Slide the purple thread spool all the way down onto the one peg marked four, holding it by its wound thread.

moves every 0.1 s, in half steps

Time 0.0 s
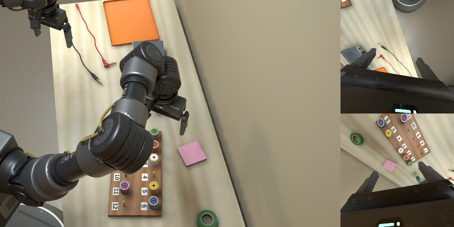C554 R507758429500600500409500542110e484686369 L418757511500600500409500542110e360694482

R500500500500500500488
R494506493496500501500
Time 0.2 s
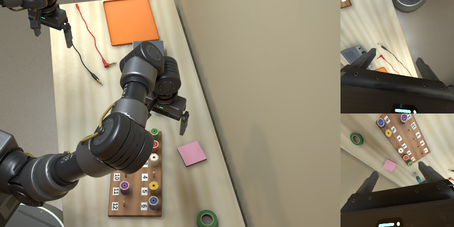C554 R507758429500600500409500542110e484686369 L418757511500600500409500542110e360694482

R484514486491500505477e486486508
R467528472485498506500e483486507
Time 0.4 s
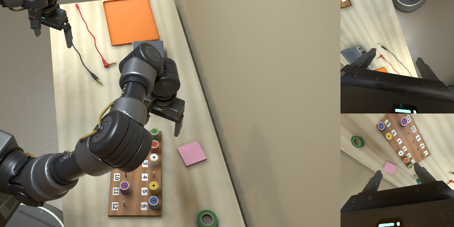C554 R505760427498600496409500542087e484685370 L418757511500600500409500542110e360694482

R452540459481498507488e494496500
R440554448480498510500
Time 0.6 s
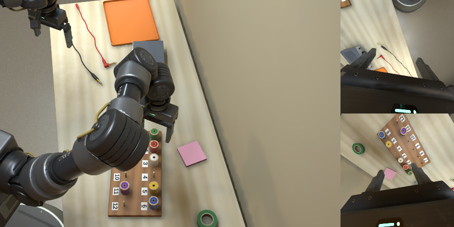C554 R501763424496599491409501541075e483684370 L418758511500600500409500542110e360694482

R435560443480498510489
R434564441478498510500
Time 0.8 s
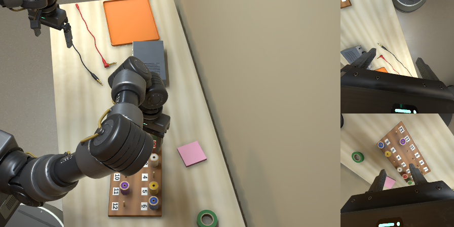C554 R495769418493598484408500540064e484686369 L418757511500600500409500542110e360694482

R435566443478498510489
R441568450478498510500
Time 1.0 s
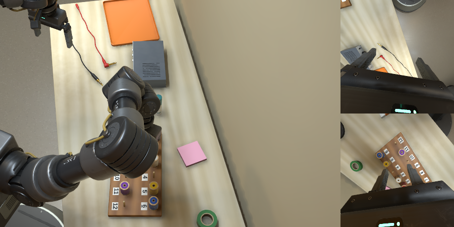C554 R487778411490596474408501539053e487688368 L418757511500600500409500542110e360694482

R446572454478496510500
R459578461478498510500
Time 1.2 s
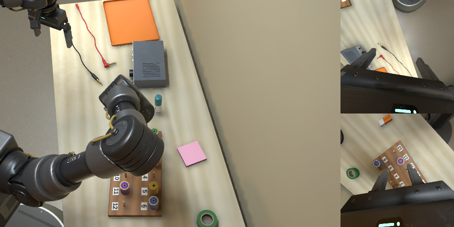C554 R481786406487593466407501538053e490691371 L418757511500600500409500542110e360694482

R467580472478498510500
R478570481482498509500
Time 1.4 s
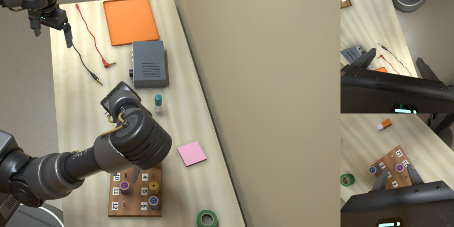C554 R479794404484590459407501537053e494694377 L418757511500600500409500542110e360694482

R489552489484498509500
R497530495489500505500
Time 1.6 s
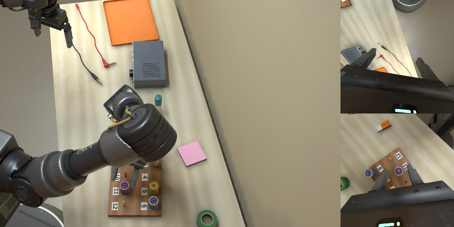C554 R478799403482587454407500537053e497697383 L418758511500600500409500542110e360694482

hold
hold
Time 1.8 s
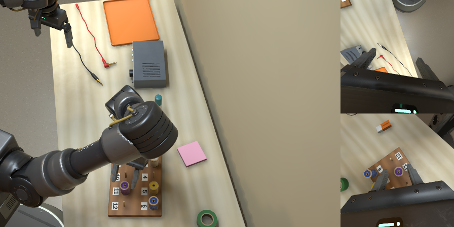C554 R478799403482587453407500537053e498698386 L418758511500600500409500542110e360694482

hold
hold
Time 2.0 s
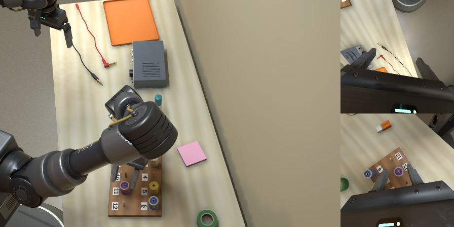C554 R478799403482587454407500537053e498698385 L418757511500600500409500542110e360694482

R500514500
R498528501
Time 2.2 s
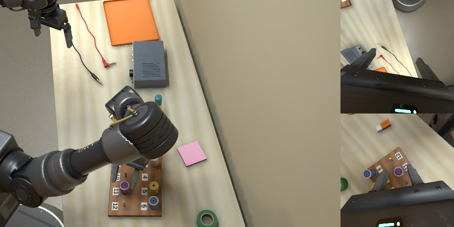C554 R478800403482587454407500537053e498699386 L418757511500600500409500542110e360694482

R498540501
R500542500
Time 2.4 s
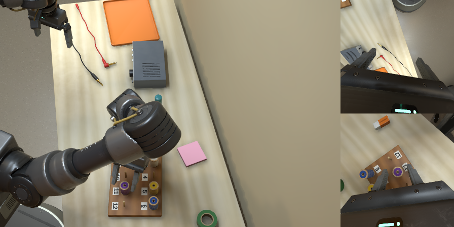C554 R478805403482587453407500537053e500701388 L418757511500600500409500542110e360694482

R500540500
R500534500
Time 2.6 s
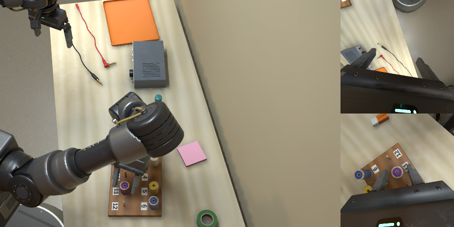C554 R478809403482587453407500537053e502704390 L418757511500600500409500542110e360694482

R500520500
hold
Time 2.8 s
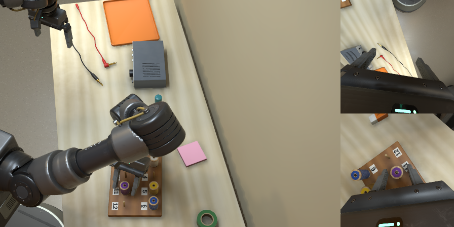C554 R478811403482587453407500537053e503706391 L418757511500600500409500542110e360694482

hold
R498500501500500500460
R500500500500500500460
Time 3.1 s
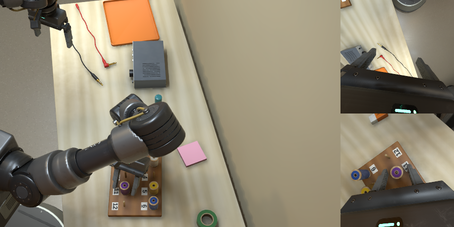C554 R478811403482587454407500537053e503706391 L418757511500600500409500542110e360694482

R500500500500500500460
R500498500500500500460
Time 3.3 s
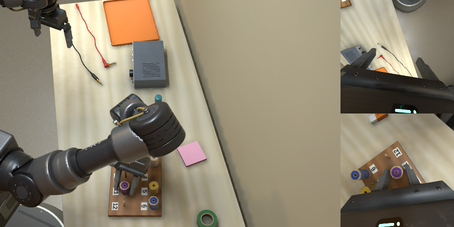C554 R478811403482587454407500537036e503706391 L418757511500600500409500542110e360694482

R498500501500500500464
R500500500
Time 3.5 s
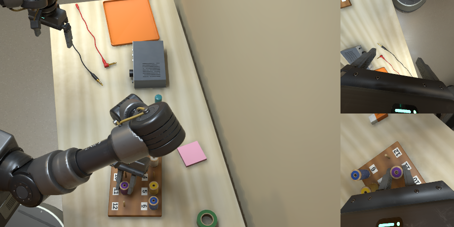C554 R478811403482587454407500537029e503706391 L418757511500600500409500542110e360694482

hold
hold
R500484500
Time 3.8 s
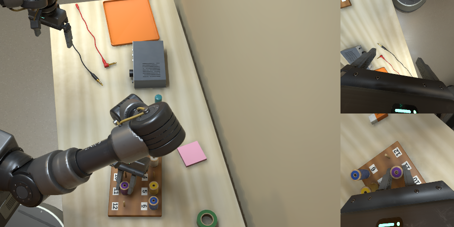C554 R478811403482587454407500537029e503706391 L418757511500600500409500542110e360694482

R500466500
R498450501
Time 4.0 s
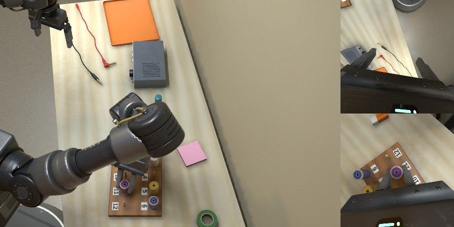C554 R478808403482587454407500537029e502704390 L418758511500600500409500542110e360694482

R501442502
R517444510
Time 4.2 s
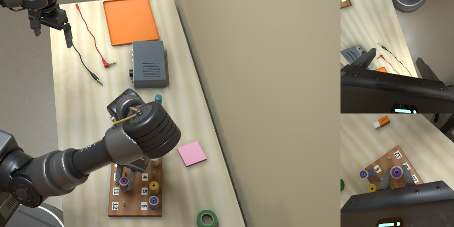C554 R478802403482587454407500537029e499700387 L418757511500600500409500542110e360694482

R539450521
R559470534
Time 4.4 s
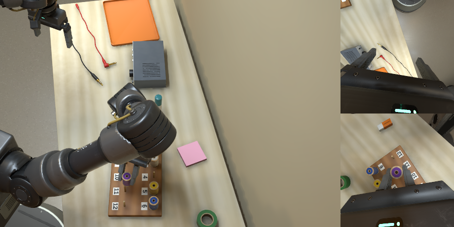C554 R481797405482587454407500537029e497697386 L418757511500600500409500542110e360694482

R574488542
R578502543
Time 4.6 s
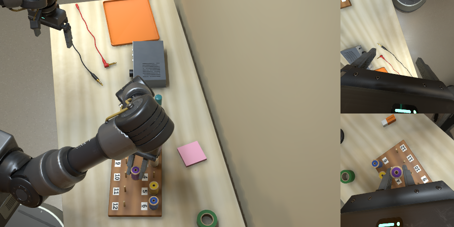C554 R487795408481587454407500537029e496696390 L418757511500600500409500542110e360694482

R571508539
R553516527
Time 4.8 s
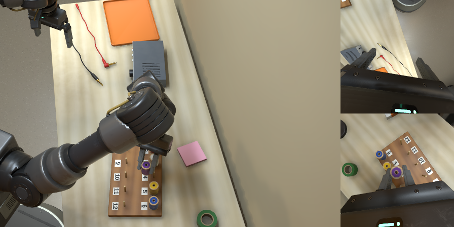C554 R496796413481586454407500537029e496697395 L418758511500600500409500542110e360694482

R531520516
R514516507
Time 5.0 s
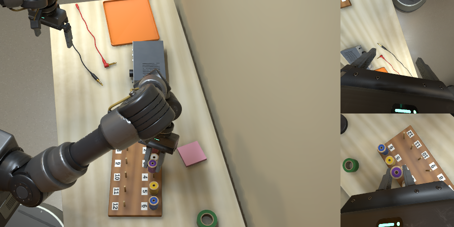C554 R500798415481586453407500537029e496699398 L418757511500600500409500542110e360694482

hold
hold
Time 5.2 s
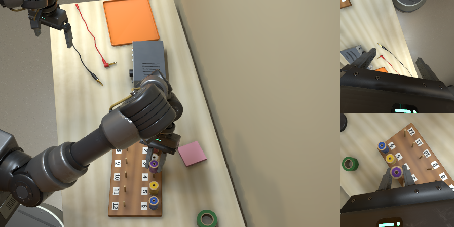C554 R500799415482587453407500537029e497699399 L418757511500600500409500542110e360694482

hold
hold
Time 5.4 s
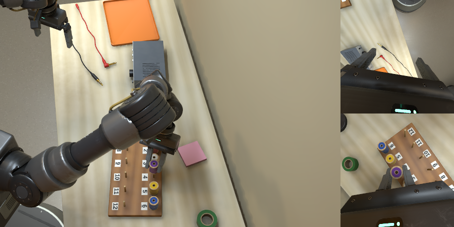C554 R500799415482587454407500537029e497699399 L418757511500600500409500542110e360694482

R500510500
R500520500
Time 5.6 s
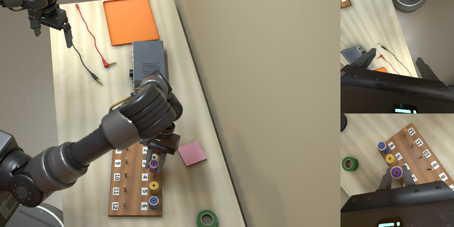C554 R500799415482587454407500537029e497700399 L418757511500600500409500542110e360694482

R498522501
R498518501
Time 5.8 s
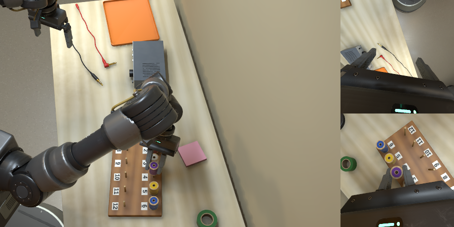C554 R500802415482587453407500537029e498701400 L418757511500600500409500542110e360694482

R500520500
R500526500
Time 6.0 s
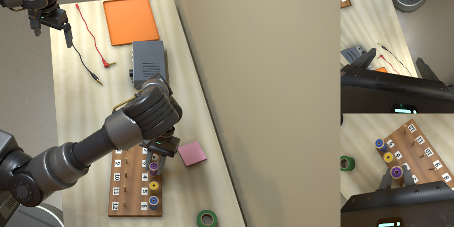C554 R500803415482587454407500537029e499702400 L418757511500600500409500542110e360694482

R500534500
R500536500
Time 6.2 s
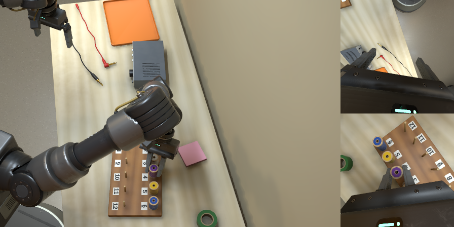C554 R500806415482587453407500537029e500704401 L418757511500600500409500542110e360694482

R500528500
R500516500
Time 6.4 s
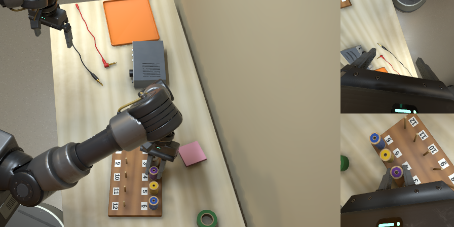C554 R500810415481587453407500537029e501706402 L418758511500600500409500542110e360694482

hold
hold
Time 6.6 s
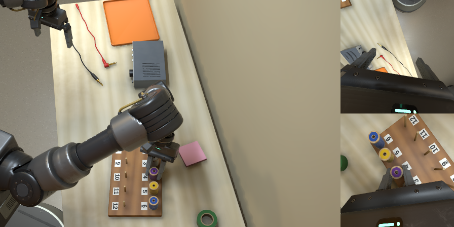C554 R500811415482587454407500537029e502707402 L418757511500600500409500542110e360694482

hold
R500500500500500500524
hold
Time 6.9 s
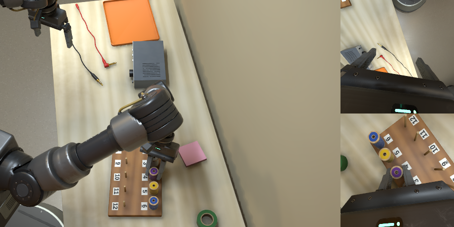C554 R500811415482587454407500537029e502707402 L418757511500600500409500542110e360694482

hold
hold
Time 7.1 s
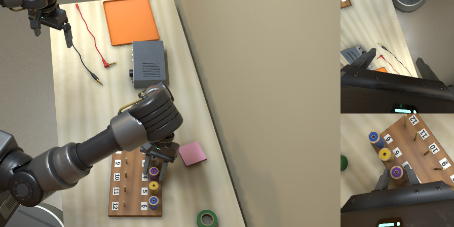C554 R500811415482587454407500537050e502707402 L418757511500600500409500542110e360694482

hold
hold
R498496501
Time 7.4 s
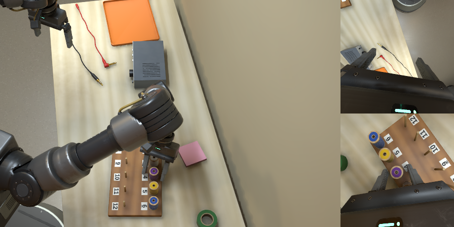C554 R500811415482587454407500537053e502707402 L418757511500600500409500542110e360694482

R498478501
R500456500
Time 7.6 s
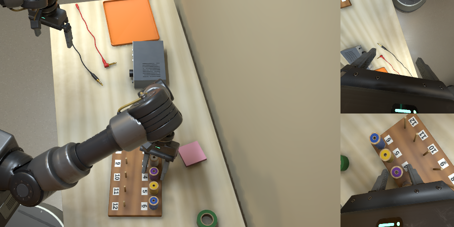C554 R500808415482587454407500537053e501706401 L418758511500600500409500542110e360694482

R499424498
R499404498
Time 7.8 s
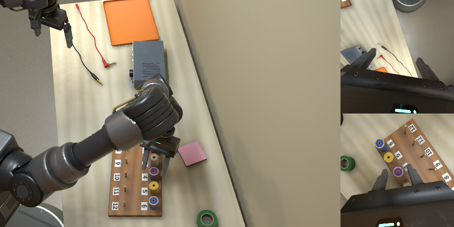C554 R500800415482587454407500537053e499702399 L418758511500600500409500542110e360694482

R498410501
R498434501
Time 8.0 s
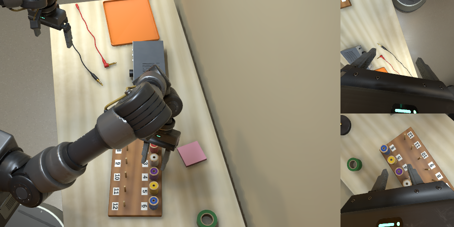C554 R500793415482587454407500537053e494696397 L418757511500600500409500542110e360694482

R500464500
hold
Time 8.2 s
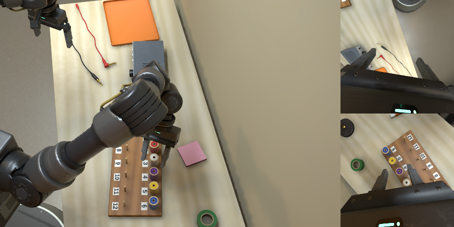C554 R500788415482587454407500537053e492693397 L418757511500600500409500542110e360694482

hold
hold
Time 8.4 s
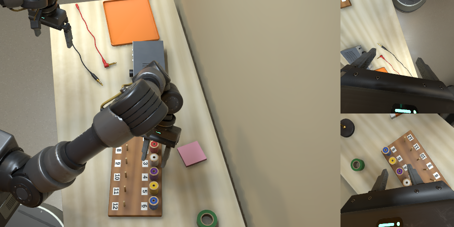C554 R500789415482587454407500537053e492693397 L418757511500600500409500542110e360694482

hold
hold
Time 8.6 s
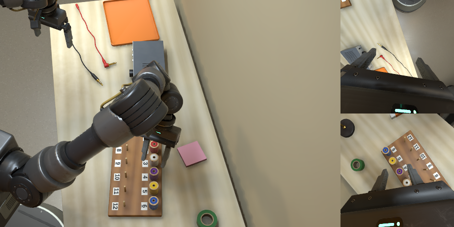C554 R500788415482587454407500537053e492693397 L418757511500600500409500542110e360694482

hold
hold
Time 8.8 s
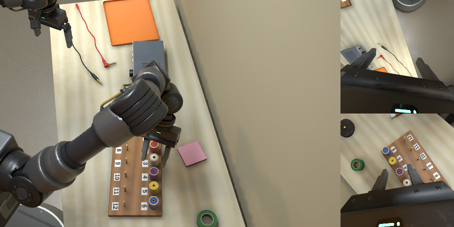C554 R500788415482587454407500537053e492693397 L418757511500600500409500542110e360694482

hold
hold
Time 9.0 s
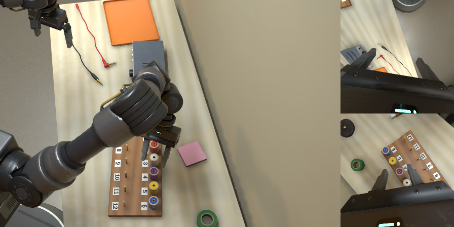C554 R500789415482587454407500537053e492693397 L418757511500600500409500542110e360694482

done
